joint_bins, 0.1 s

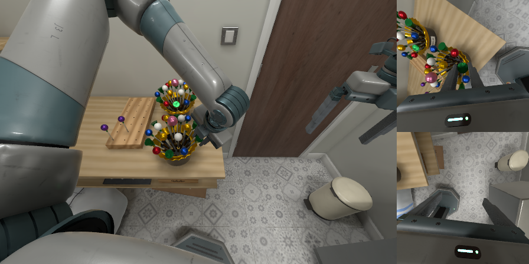R joints 124 53 -108 118 111 -89 62, 504 -282 326, 0 0 -100, 0 -100 0, 128. L joints 121 12 -121 132 90 -78 80, 468 116 208, 30 34 -89, -47 -76 -45, 31. Torso joints 766. Base. Camera 131 20 639, 64 19 -75, 28 -96 0

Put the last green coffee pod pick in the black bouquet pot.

128 128 128 128 128 128 128 255 125 129 125 129 123 129 130 60 128 128 128 128
